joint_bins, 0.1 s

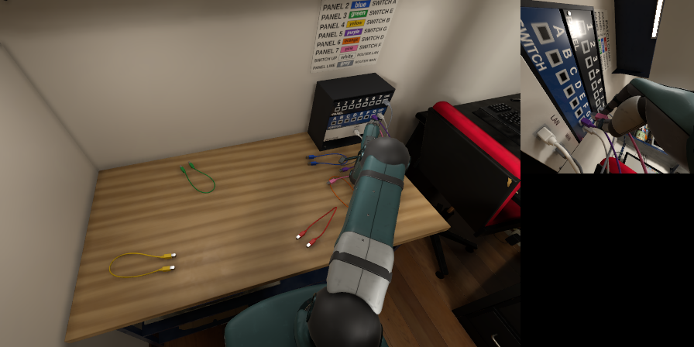R joints 39 70 79 -87 -7, 659 -480 962, 71 -69 -16, 20 -3 98, 1, tips 15 35 124, 16 58 125, 7 45 63. Torso joints 613. Base. Head -15 49. Camera 16 153 1562, 64 -17 -75, -26 -97 0

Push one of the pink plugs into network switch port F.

127 133 120 130 127 0 128 128 128 128 128 128 128 128 128 128 128 128 128 128 128
